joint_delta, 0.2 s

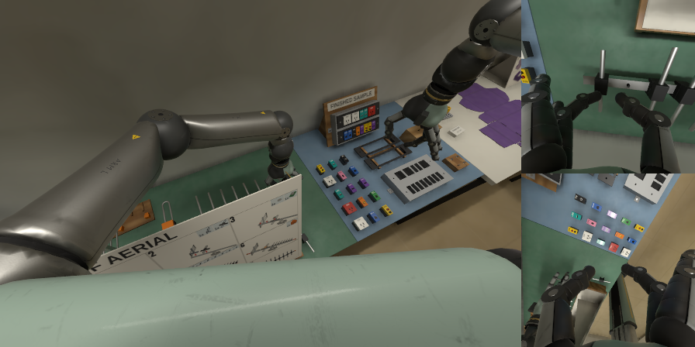R joints 125 64 -129 96 -82 14 -110, 497 -461 389, -1 0 -100, -66 -75 1, 39, tips 0 -29 145, 23 101 130, 0 28 146, -23 102 129. L joints 75 -6 -103 66 -69 -9 93, 498 -110 159, 3 -7 -100, -36 93 -8, 20, tips 0 20 143, 23 -87 141, 0 -18 145, -23 -78 145. Torso joints 936. Base. Camera 124 -10 847, 52 -3 -85, -7 -100 0

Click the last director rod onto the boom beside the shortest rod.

R457514508558534482571502t500499500i500502499m500501500r500500500 L519580521601477491516503t500502502i500490493m500497501r500485492 B500500500
